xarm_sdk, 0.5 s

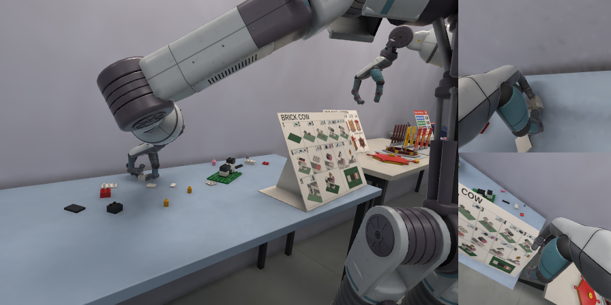R 594 -178 381, -17 -13 -98, 78 59 -22, 45, tips 21 26 153, 30 90 155, 5 91 154. L 494 715 8, 1 0 -100, -29 -96 0, 16, tips 24 -30 134, 26 -80 136, 9 -54 93. Base. Camera -554 477 394, 97 -8 -24, -6 -99 9
right.set_servo_cartesian([593.7, -178.0, 381.2, -167.4, 0.2, 127.2])
right.set_gripper_position(318)
right.move_thumb(21.0, 25.6, 153.3)
right.move_index(30.1, 90.3, 154.5)
right.move_middle(5.5, 90.6, 154.3)
left.set_servo_cartesian([494.2, 715.0, 7.6, 180.0, -0.5, -17.0])
left.set_gripper_position(118)
left.move_thumb(24.0, -30.2, 133.7)
left.move_index(25.8, -80.3, 135.6)
left.move_middle(8.7, -54.0, 92.6)
base.move(0.0, 0.0, 0.0)

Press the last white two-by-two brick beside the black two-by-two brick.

right.set_servo_cartesian([593.8, -177.9, 381.1, -167.4, 0.2, 127.2])
right.set_gripper_position(319)
right.move_thumb(21.3, 26.0, 153.3)
right.move_index(30.0, 90.1, 155.0)
right.move_middle(5.5, 90.5, 154.2)
left.set_servo_cartesian([496.1, 708.1, 28.3, 180.0, -0.5, -17.0])
left.set_gripper_position(0)
left.move_thumb(25.5, -48.0, 127.8)
left.move_index(29.3, -63.6, 127.9)
left.move_middle(8.8, -54.1, 84.8)
